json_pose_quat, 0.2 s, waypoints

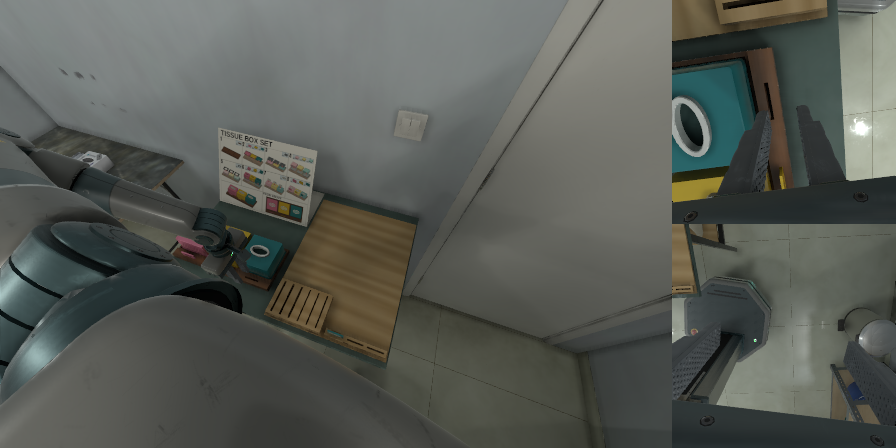R 352 -329 551, 0 0 -100, 0 -100 0, 128. L 255 468 98, 0 0 -100, -98 -19 0, 28. Base. Camera 116 38 837, 50 30 -81, 52 -86 0
{"right": {"position": [0.352, -0.329, 0.551], "rotation": [0.001, 1.000, 0.000, -0.001], "gripper": 0.128}, "left": {"position": [0.255, 0.468, 0.098], "rotation": [0.001, -0.772, 0.635, 0.002], "gripper": 0.028}, "base": [0.000, 0.000, 0.000]}

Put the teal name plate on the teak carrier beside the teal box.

{"right": {"position": [0.351, -0.329, 0.551]}, "left": {"position": [0.258, 0.400, 0.097], "rotation": [0.000, -0.772, 0.635, 0.001]}}
